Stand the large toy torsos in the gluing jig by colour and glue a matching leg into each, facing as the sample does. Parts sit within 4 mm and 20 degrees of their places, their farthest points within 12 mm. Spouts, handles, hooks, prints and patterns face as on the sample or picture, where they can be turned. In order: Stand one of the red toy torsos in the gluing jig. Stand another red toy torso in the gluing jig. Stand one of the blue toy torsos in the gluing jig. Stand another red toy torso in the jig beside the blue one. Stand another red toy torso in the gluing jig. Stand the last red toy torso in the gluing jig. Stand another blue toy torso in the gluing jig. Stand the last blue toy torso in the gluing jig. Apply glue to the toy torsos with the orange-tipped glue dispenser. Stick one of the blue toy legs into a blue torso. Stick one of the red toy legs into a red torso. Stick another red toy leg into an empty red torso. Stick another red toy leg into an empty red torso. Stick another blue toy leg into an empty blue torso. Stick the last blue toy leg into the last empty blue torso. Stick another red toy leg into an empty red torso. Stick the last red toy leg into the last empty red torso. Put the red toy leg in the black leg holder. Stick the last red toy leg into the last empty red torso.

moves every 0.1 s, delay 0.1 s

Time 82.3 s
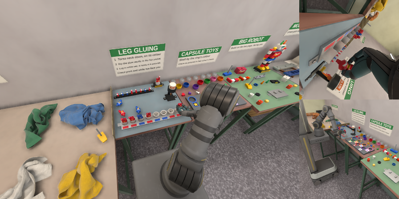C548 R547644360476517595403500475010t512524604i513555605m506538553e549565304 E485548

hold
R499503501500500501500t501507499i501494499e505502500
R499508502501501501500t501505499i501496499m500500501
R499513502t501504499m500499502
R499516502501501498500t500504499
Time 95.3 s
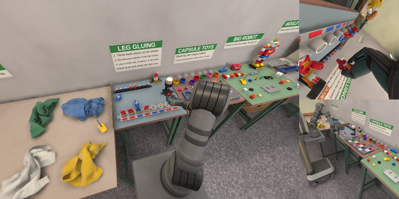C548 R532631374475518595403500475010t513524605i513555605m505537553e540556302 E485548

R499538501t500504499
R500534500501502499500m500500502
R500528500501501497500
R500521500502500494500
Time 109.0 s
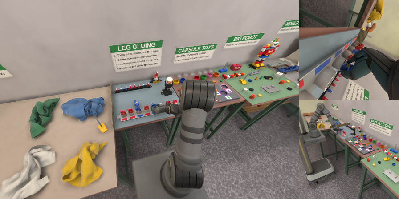C548 R508649368466543583409506460014t513521604i512558606m506537556e533556304 E485548

R500500500m500500504
Rm500500505
hold
R501500499m500500503
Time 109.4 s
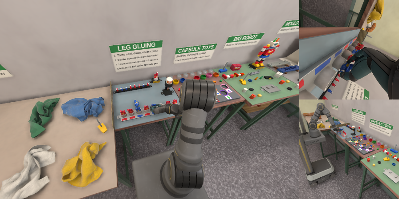C548 R507649368466543583409506460020t513517604i512563606m506537559e533556304 E485548

R502497495
R504493491
R505485489
R505477490499500500500
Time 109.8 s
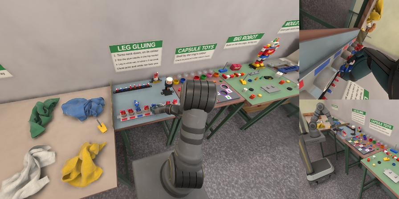C548 R508648366466543583409506460021t513517604i512563606m506537562e533556303 E485548

R503471493495501499500
R501469498490502498500
R496475502484503496500
R492483506480504495500
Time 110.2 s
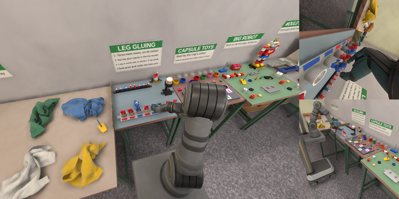C548 R509640364467547582408505460021t513517604i512563606m506537562e533551294 E485548

R487490510477505494500
R483494513476505494500
R478496517476505494500
R473497520476505495500
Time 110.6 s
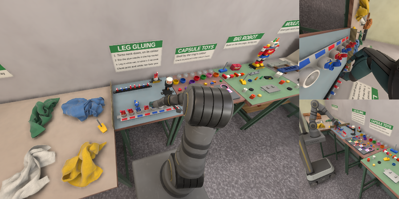C548 R506636366474567570407501464021t513517604i512563606m506537562e531549289 E485548

R467497524476505495500
R462498526476506494500
R460498528476506494500
R459499528476506494500
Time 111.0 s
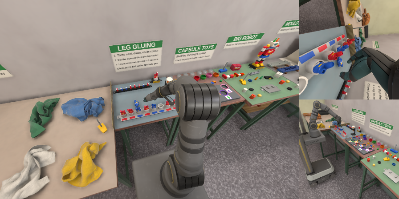C548 R496636372482585550405498469021t513517604i512563606m506537562e527551295 E485548

R461499527476505494500
R464499525476505495500
R469499522476505494500
R474499519477506494500
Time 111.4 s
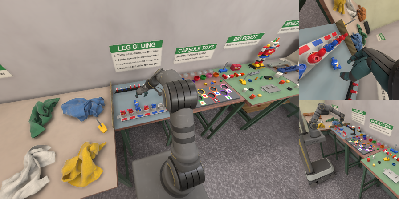C548 R484636380490596526403497475021t513517604i512563606m506537562e520559307 E485548

R480501516477506494500
R485504513476506495500
R491514509476505495500
R495523506477505495500
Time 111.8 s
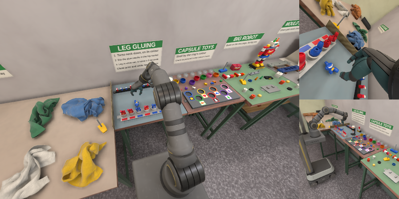C548 R477637385498600500402498481021t513517604i512563606m506537562e514571318 E485548

R498526504480504495500
R499522503484504496500
R500514502489502498500
hold
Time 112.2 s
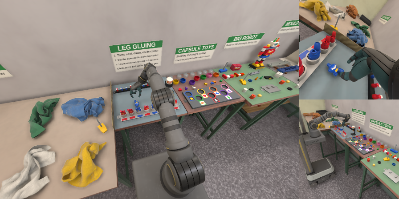C548 R475644386503597477401500487021t513517604i512563606m506537562e513587327 E485548

hold
hold
hold
hold
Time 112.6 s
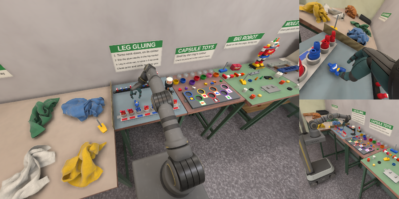C548 R475646386503596472401499487021t513517604i512563606m506537562e514592329 E485548

R501510496501500499500
R502519492
R502525489
R502525489
R502520491
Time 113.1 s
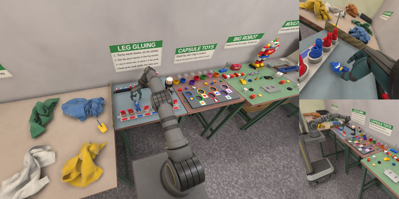C548 R476650384504596472401500488021t513517604i512563606m506537562e513589328 E485548

R501515493
R501508496
hold
hold
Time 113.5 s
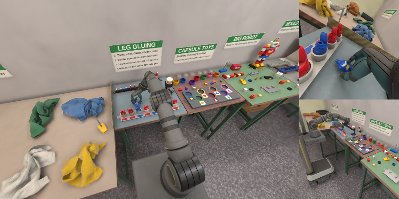C548 R476656381504596472401500487021t513517604i512563606m506537562e512588327 E485548

hold
Rt499502501i500496500
Rt499504501i500494500
Ri500494500
Rt500505500i500493500
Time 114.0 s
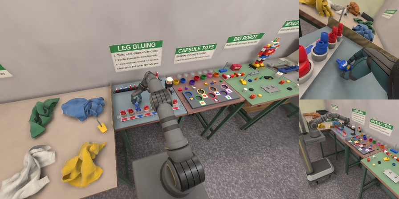C548 R476656381504596473401501487017t512519605i512559606m506537562e512588327 E485548

Rt500506500i500493500
Rt500506500i500493500
Rt500504499i501495499
Rt501510497i502490496m500500499
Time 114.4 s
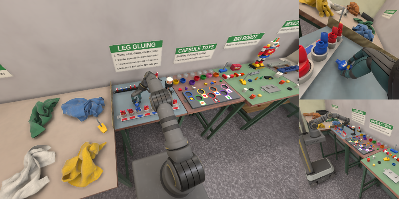C548 R476656381504596473401500487011t512522605i512555606m506537562e512588327 E485548

Rt502516495i503484494m500500497
Rt502517494i503484494
R501499500t502518494i503484494m500500497
R501493500m500500497
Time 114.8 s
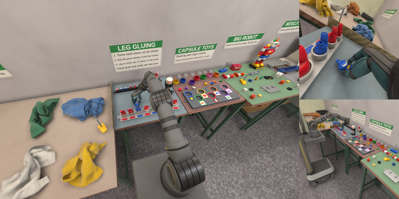C548 R476656381504596473401501487009t513523604i514553605m506537559e512588327 E485548

R501485500t502516495i502483494
R500471499504500501500i501483494m500500497
R501459498510500502500
R504451497516499503500
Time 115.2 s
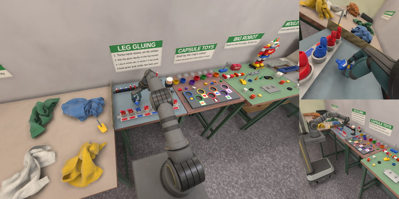C548 R476649381503597476401500488009t513524604i513553605m506537556e512582324 E485548

R509449495520499504500m500500498
R518453493522499504500
R527460491523499505500
R536470488524498505500
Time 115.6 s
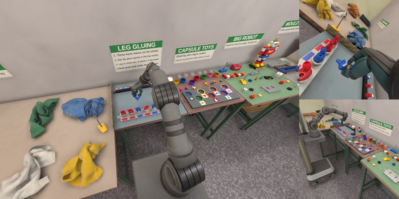C548 R481634380499600500401499487009t513524604i513553605m506537554e515565313 E485548

R542480487524498505500
R547489486524498504500
R549495485523498504500
R549499485524499504500
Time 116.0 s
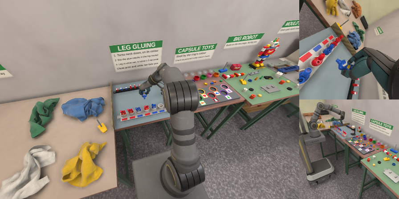C548 R492629377493597523401497484009t513524604i513553605m506537554e521556303 E485548

R549501485524499504500
R548501486524499504500
R547501487524498504500
R542502488523498504500
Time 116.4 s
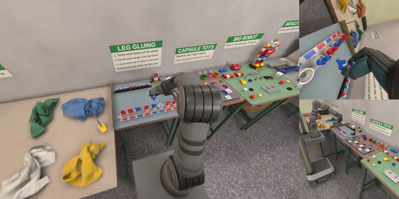C548 R508628374488587548402497482009t513524604i513553605m506537554e528550292 E485548

R535502490524498505500
R525503493524498505500
R516502495524498504500
R508502497524498504500
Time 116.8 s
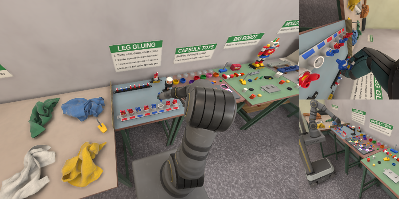C548 R518629371483570569402496479009t513524604i513553605m506537554e531548287 E485548

R504503498524499504500
R502508499524499505500
R501514499524499505500
R501524500524499504500
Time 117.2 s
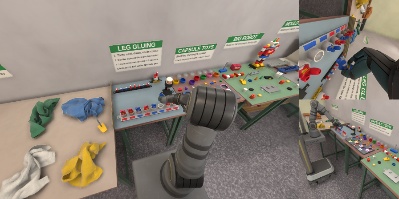C548 R519630371478549584403497477009t513524604i513553605m506537554e533549288 E485548

R501532500524499504500e510522547
R501533500521499503500
R502527500518500503500
R501516499512500502500
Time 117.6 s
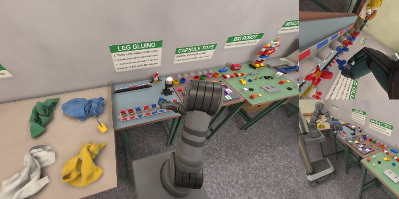C548 R520638371475526593403499475009t513524604i513553605m506537554e535554301 E485548

hold
R500503500
hold
hold
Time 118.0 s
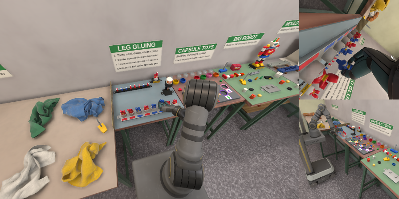C548 R520641370475518595403499475009t513524604i513553605m506537554e537559307 E485548

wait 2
R500504501501500500500t501514496i502485495m500501499
R499508502501501501500t501511497i502488496
R499513502502501500500t501509498i501490497
R499516502502501498500t501508498i501491497
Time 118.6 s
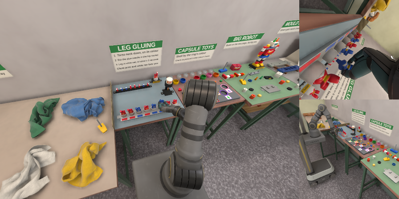C548 R520642371475517595403499475010t513523604i513553605m506538553e537560308 E485548

R500516501502500494500t501507499i501492498
R501514501502500493500t501506499i501493499m500499501
R501512500501500495500i501494499
R501509500500500499500m500499502
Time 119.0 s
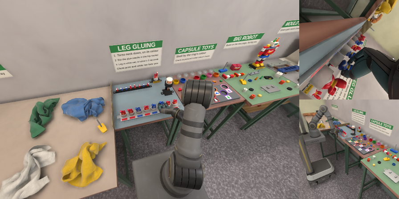C548 R519647371476516596403504476011t513522605i513553605m506538553e537563312 E485548

Rt500505499
R501503501m500500502
Rt499505499
Ri501494498m500500502
